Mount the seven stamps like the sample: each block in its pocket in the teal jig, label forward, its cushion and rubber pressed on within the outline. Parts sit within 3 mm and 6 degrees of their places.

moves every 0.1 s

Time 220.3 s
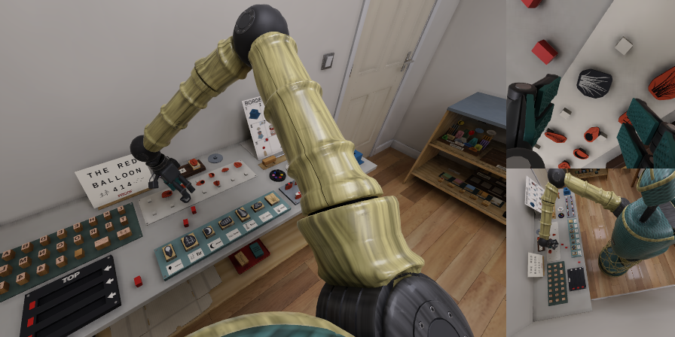C542 R426660399527595517422512562075e500526375 E460540

R508527505e493511503
R506523504e495511503
R503510502e499505502
hold
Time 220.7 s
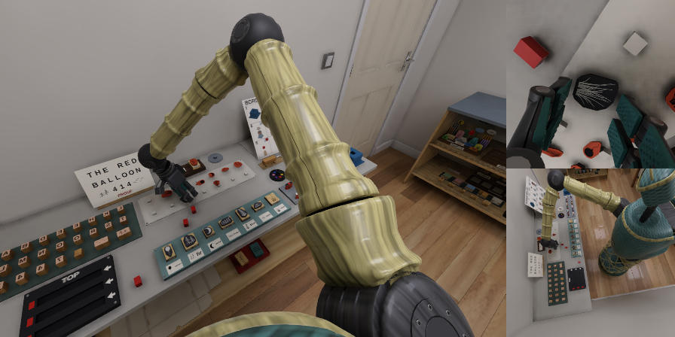C542 R429668400528595517422511562053e498529376 E460540

R500500499
hold
R500501500500500500483
hold
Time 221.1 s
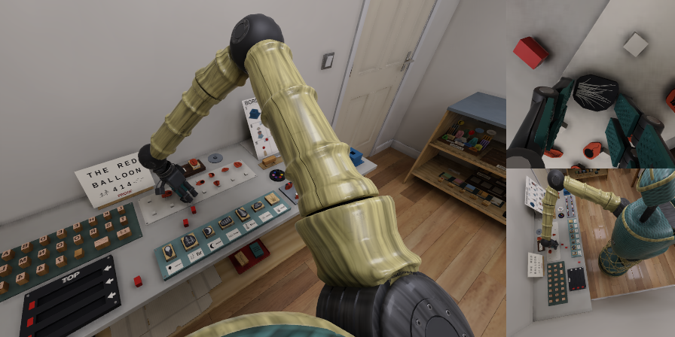C542 R429668400527595517422511562042e498529376 E460540

hold
hold
R500498500
R500492500
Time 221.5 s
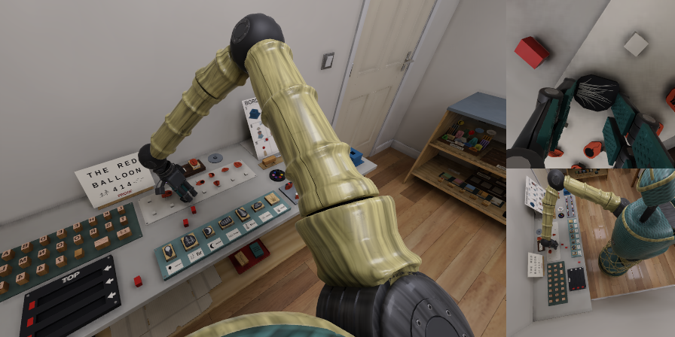C542 R429668400527595517422511562042e498529376 E460540

R502486500
R515484499500501501500
R530485499499503503500
R542485499499504505500
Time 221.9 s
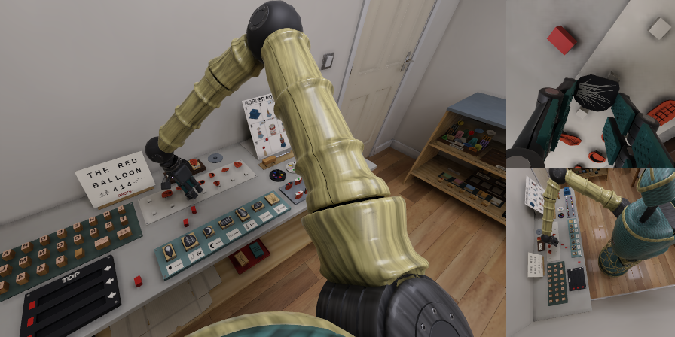C542 R438661400525596516424509564042e507524376 E460540

R548484499498505505500
R550485498498506504500
R550487498498506504500
R550489498498506504500
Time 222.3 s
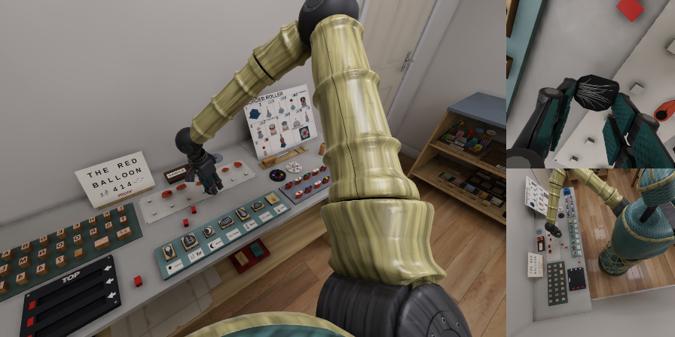C542 R459655399518598512429505570042e533518376 E460540

R551492498498505504500e561495494
R552496498497505504500e562499493
R551499498497506504500
R551502498498506504500
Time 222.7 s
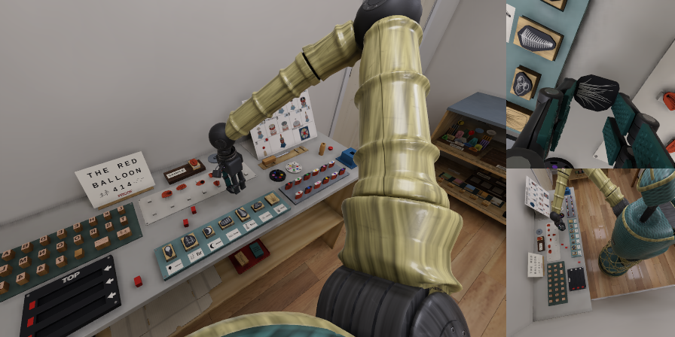C542 R482654398512599507434502575042e561518373 E460540

R551505499498506504500
R551508499497505504500
R551510498497505504500
R551512498498506504500
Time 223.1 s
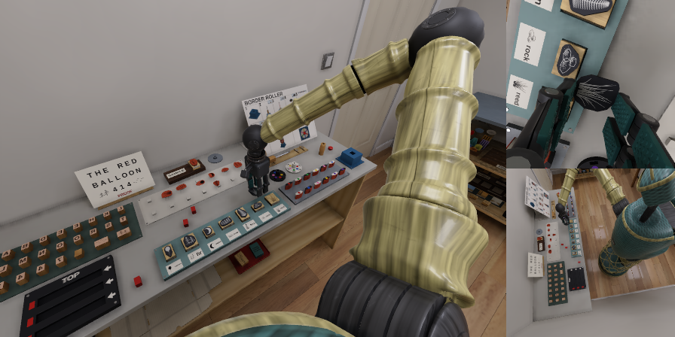C542 R504658397504600503440501580042e589526366 E460540

R548513498498506503500e553521479
R539512499498504502500e539515482
R527508499498503501500
R514504500
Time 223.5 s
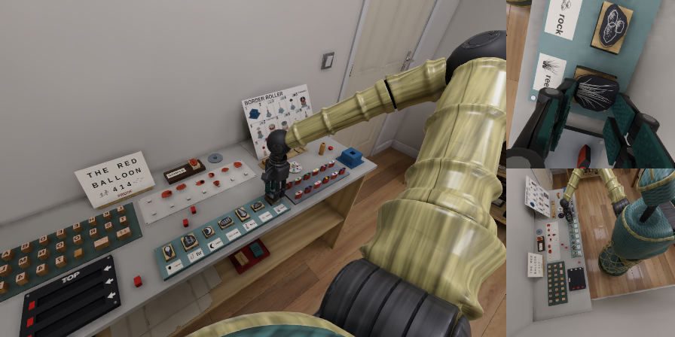C542 R519662396500600499445501584042e608534358 E460540

hold
hold
hold
R500504499
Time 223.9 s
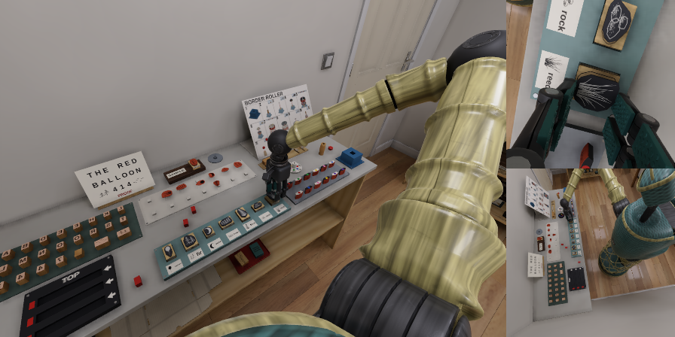C542 R519662396501600499445501584042e608534358 E460540

R500508498
R500509499
R500507500
hold
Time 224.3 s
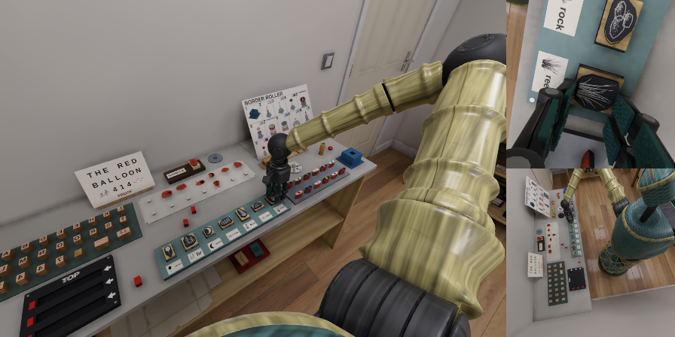C542 R519666396501600500445501584042e608536360 E460540

R499503499
R499503499500500500500
hold
R500502500500500500508
hold
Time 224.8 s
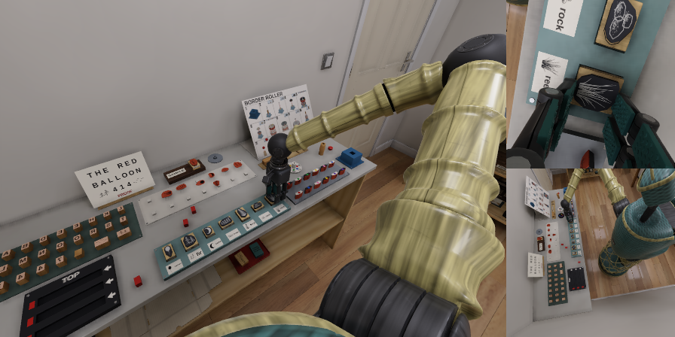C542 R519666396500600500445501584042e608536360 E460540

R500500500
hold
R500500499500500500510
R500500499500500500504
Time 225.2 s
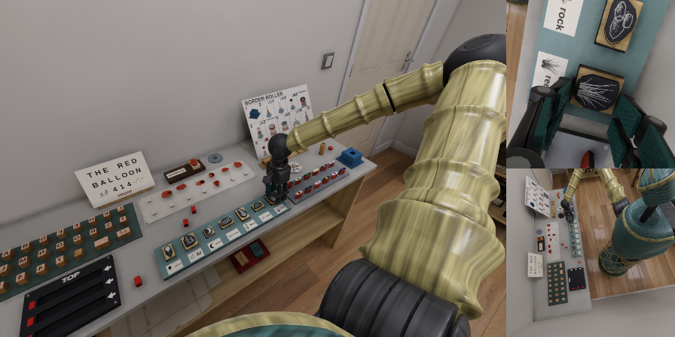C542 R520666396500600500445501584053e608536359 E460540

R499499500
R499493500
R498488501500499500500
R490489512500496500500
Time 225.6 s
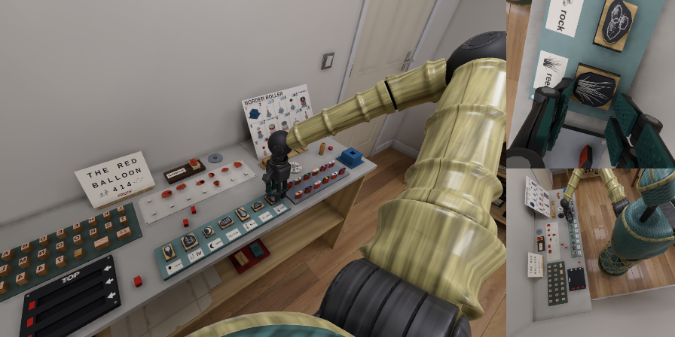C542 R519662397500600500444500583047e608535359 E460540

R480493524500494500515
R473497534500491500500
R470498539500489500500
R469498539501489500500
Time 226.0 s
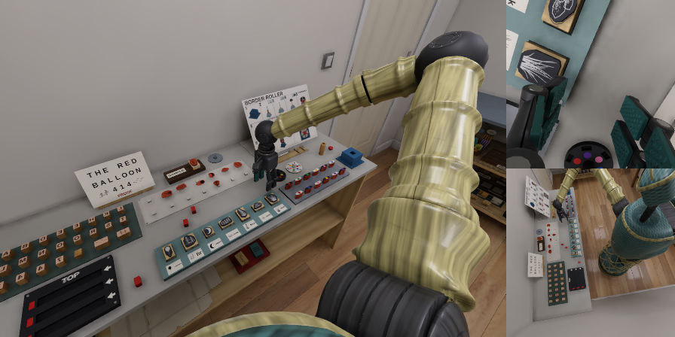C542 R507661412501600499433501574062e598536366 E460540

R468497540501489500500
R468498540501489501500
R468500541501489501500
R469501540501489500500
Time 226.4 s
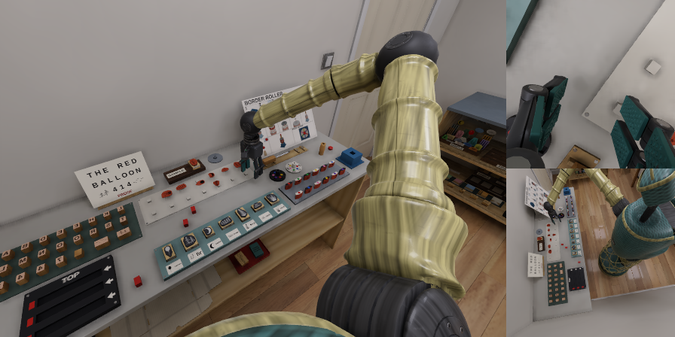C542 R493661430501600499422501562062e580537376 E460540

R468501540501489500500
R468501540501489501500
R470502539501489501500
R476504531501491501500
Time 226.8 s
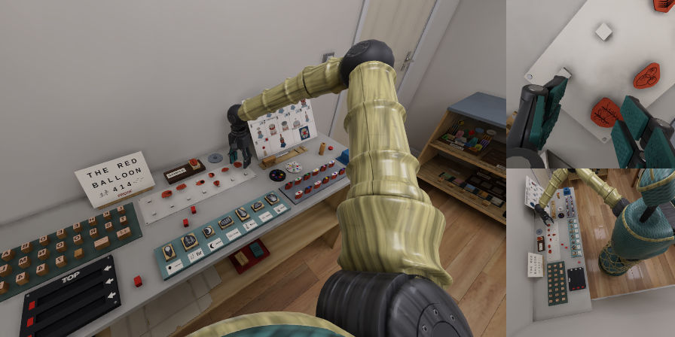C542 R480662447501600499413501549062e563542383 E460540

R483504522501494500500
R491501511501497500500
R497499503
hold
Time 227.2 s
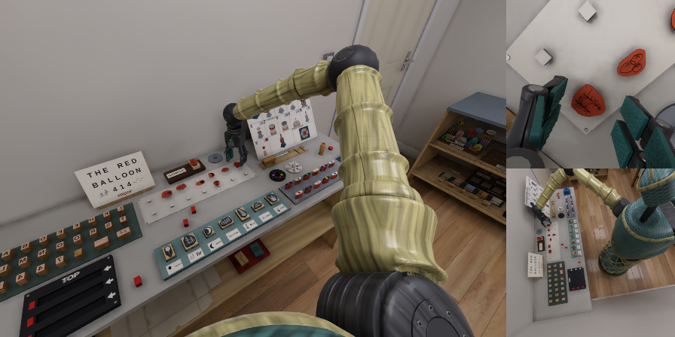C542 R477663451501600499411501545062e557545385 E460540

hold
R500508500500500500492e497502501
R500516500e494505502
R500515499
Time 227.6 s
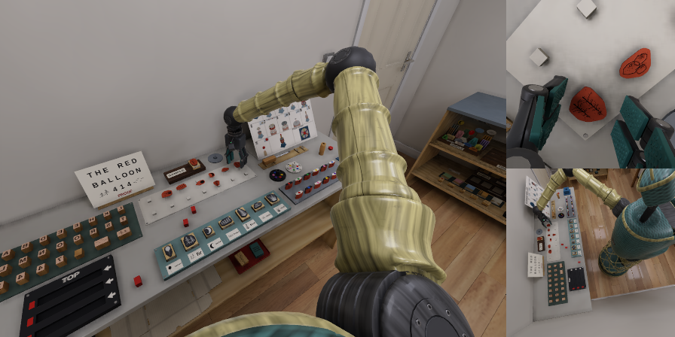C542 R477668451501600499411501545062e556546386 E460540

R500509499501500500500
hold
R500500499
hold
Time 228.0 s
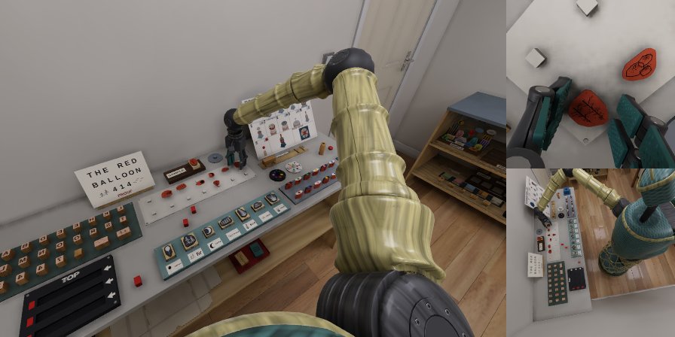C542 R477669451501600500411500545054e555547386 E460540

R500500499500500500483
hold
hold
R499499500
R499498500
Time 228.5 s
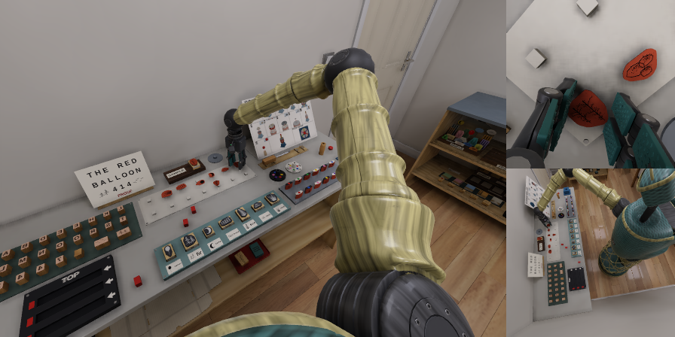C542 R477669451500600500411500545043e555547386 E460540

R500493499
R499487497
R494486483
R489489467
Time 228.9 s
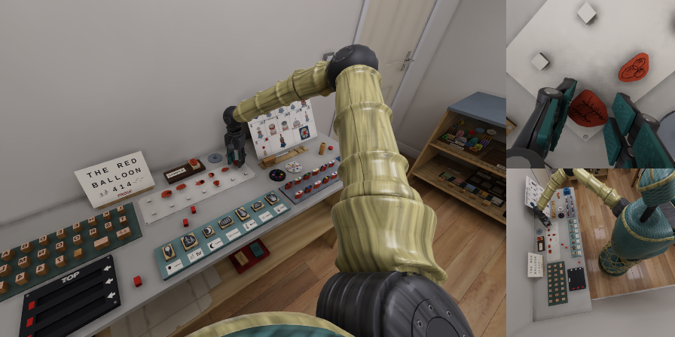C542 R476665448500600500411500545043e557544385 E460540

R485492456
R483493450e499481494
R483495448499500500500e496481494
R482496446e494482494
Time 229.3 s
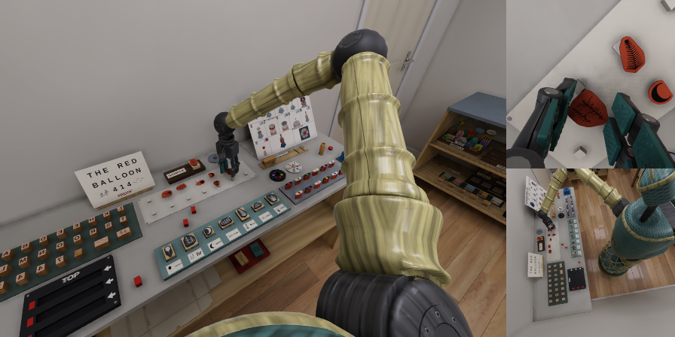C542 R469663428500600501411500545043e557536382 E460540

R482498447e491484495
R482498447
R482498447
R482499447
